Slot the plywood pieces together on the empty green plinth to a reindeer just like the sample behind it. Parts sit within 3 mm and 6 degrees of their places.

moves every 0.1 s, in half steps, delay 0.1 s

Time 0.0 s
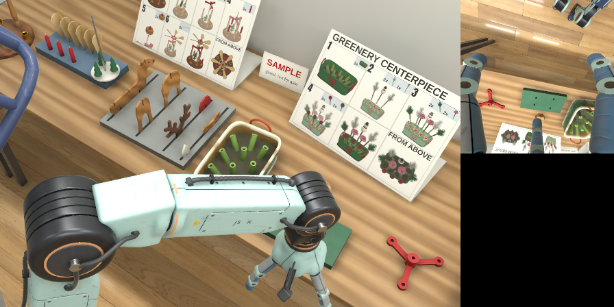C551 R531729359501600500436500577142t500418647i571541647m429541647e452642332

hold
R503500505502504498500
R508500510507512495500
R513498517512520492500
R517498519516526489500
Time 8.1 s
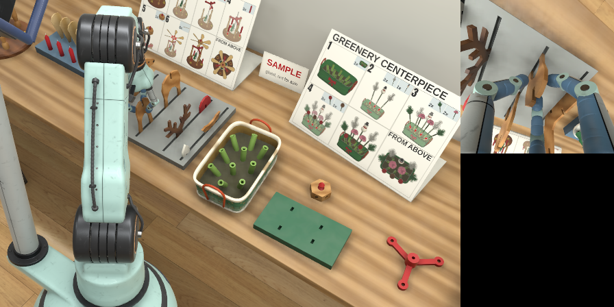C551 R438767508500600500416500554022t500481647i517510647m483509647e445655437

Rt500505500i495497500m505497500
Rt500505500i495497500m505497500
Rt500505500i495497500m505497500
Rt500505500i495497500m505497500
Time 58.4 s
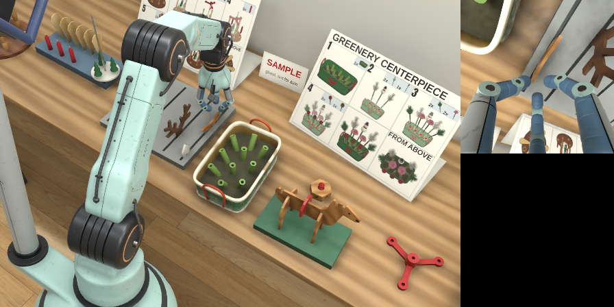C551 R490772514500600500416500555022t500481646i517510647m484510647e465665444

R500508500t500496500i503502500m496502500
R500520500
R498536500
R498544500
R498540500
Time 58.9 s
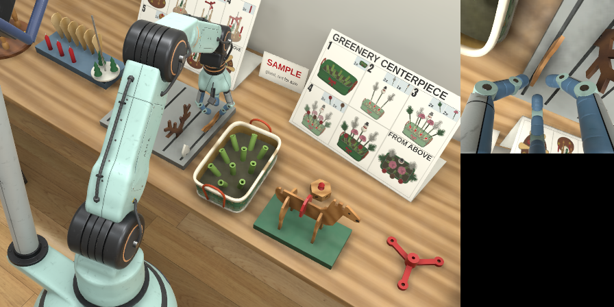C551 R490777514500600500416500555029t500477647i519511647m480511647e466667447

R500526500
R500514500
hold
hold
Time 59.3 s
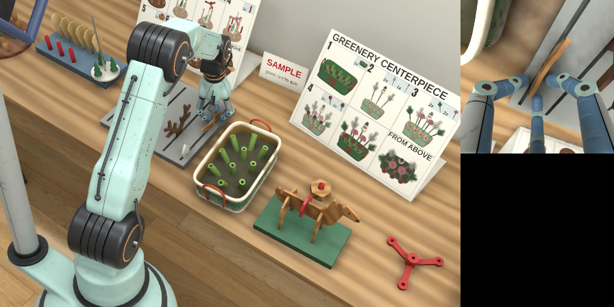C551 R490782514500600500416500555030t500477647i519512647m480512647e466669448

hold
Rt500505500i496497500m505497500
hold
Rt500505500i495497500m505497500
Rt500505500i495497500m505497500
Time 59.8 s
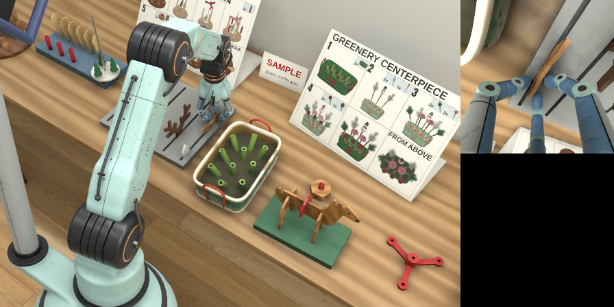C551 R490782514500600500416500555019t500482647i515509647m485509647e466669448

Rt500505500i495497500m505497500
Rt500505500i495497500m505497500
Rt500505500i495497500m505497500
Rt500501500i495497500m505497500
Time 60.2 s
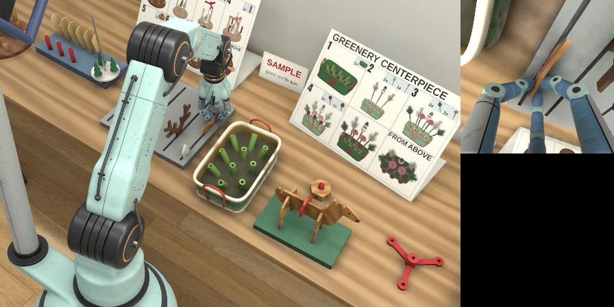C551 R490782514500600500416500555009t500487647i510506647m490506648e466669448

Rt500504498i495497497m505497497
Rt500510495i488492492m512492492
Rt500517490i483489486m517489486
Rt500518489i484488487m516488487
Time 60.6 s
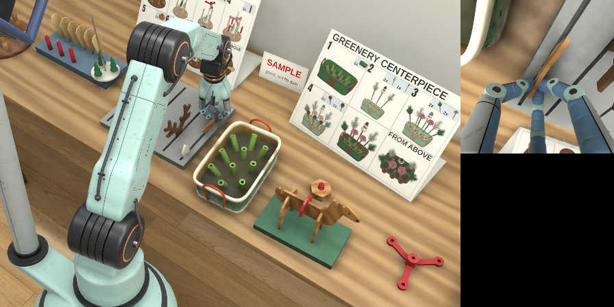C551 R490782514500600500416500555002t500488646i506504645m494505645e466669448

R500492500t500519489
R500480500t500518490i483489487m515488489
R503458494t500517491m514488489
R511434486
